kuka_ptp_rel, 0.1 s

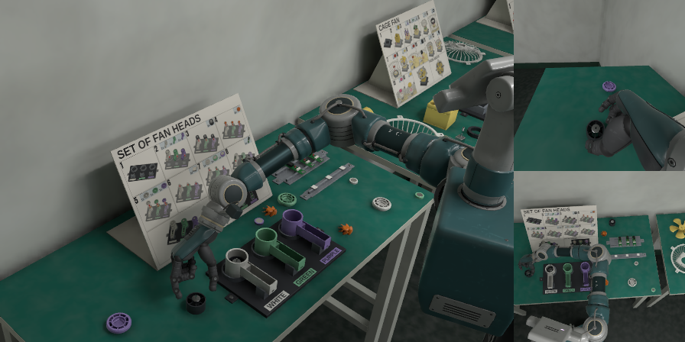R joints 85 30 -107 85 115 -30 6, 550 71 56, -35 36 -86, 75 67 -2, 39, tips 15 9 124, 15 84 125, 7 43 74, -10 40 66, -22 39 59. Torso joints 661. Base. Camera 150 927 1035, 26 -78 -57, -93 -36 7

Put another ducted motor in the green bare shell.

PTP_REL {A1 3.91, A2 -2.10, A3 -4.42, A4 2.50, A5 -10.33, A6 1.45, A7 11.17}
GRIP(39.5)
